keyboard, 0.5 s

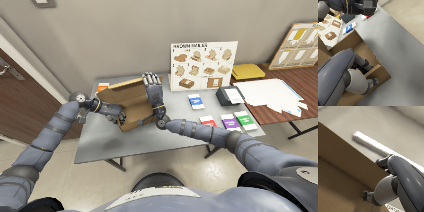R -69 400 447, -37 6 93, -2 -100 5, 39, tips 14 20 125, 21 76 126, 4 73 125, -13 74 122, -27 78 109. L -212 574 307, 13 98 -12, -97 10 -21, 3, tips 16 -36 124, 20 -55 126, 4 -53 125, -12 -50 121, -27 -49 109. Base. Head -6 54. Camera 628, 0 81 59, 100 0 0

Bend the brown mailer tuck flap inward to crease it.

R> d7 r29 s7 x2 index 0 -2 -1 little 0 -1 0 L> x3
